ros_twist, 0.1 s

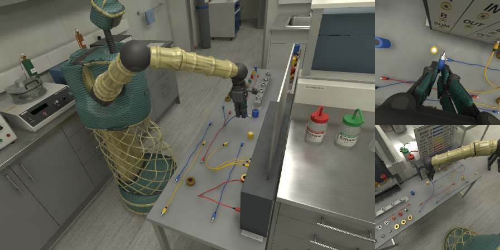R 819 -150 169, 8 -2 -100, -22 -98 0, 11. Camera 915 -1162 875, -30 74 -60, 95 28 -12

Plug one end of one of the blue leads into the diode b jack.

twist: {linear: {x: 0.105, y: -0.003, z: -0.161}, angular: {x: -0.03, y: -0.03, z: 0.16}}
gripper: {position: 0.000}
